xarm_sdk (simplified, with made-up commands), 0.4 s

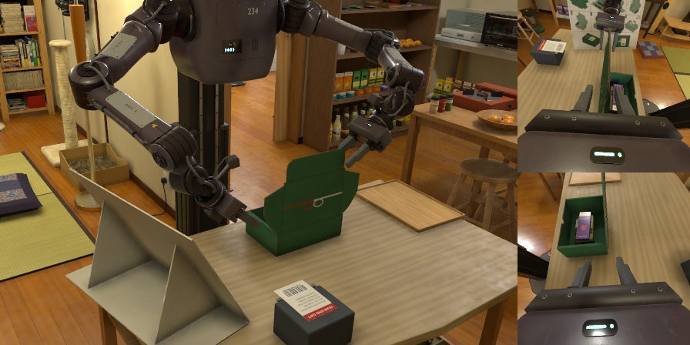R 496 -201 891, 1 74 -67, 100 -1 0, 46. L 516 73 998, -4 -82 -57, -100 1 6, 40. Base. Camera 1417 -823 1494, -75 53 -40, 56 83 3
right.set_servo_cartesian([495.7, -201.3, 890.5, 180.0, -48.0, 89.5])
right.set_gripper_position(352)
left.set_servo_cartesian([516.1, 72.9, 997.7, 174.3, -55.0, -86.2])
left.set_gripper_position(311)
base.move(0.0, 0.0, 0.0)

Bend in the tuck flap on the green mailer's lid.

right.set_servo_cartesian([550.9, -197.0, 886.9, 180.2, -59.8, 89.5])
left.set_servo_cartesian([510.5, 63.4, 993.3, 178.6, -55.0, -89.2])
left.set_gripper_position(2)
